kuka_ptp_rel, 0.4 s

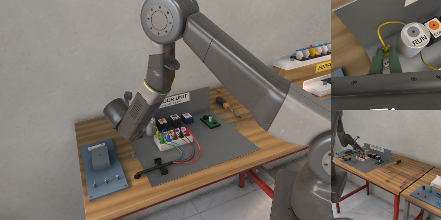R joints 3 62 82 -77 42 127, 698 -196 824, 27 -67 -69, -92 -38 1, 11. Torso joints 438. Base. Camera 168 496 1333, 43 -78 -46, -89 -44 -10

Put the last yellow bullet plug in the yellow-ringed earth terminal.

PTP_REL {A1 -0.17, A2 -0.52, A3 0.09, A4 0.93, A5 0.28, A6 -0.97}
GRIP(25.6)
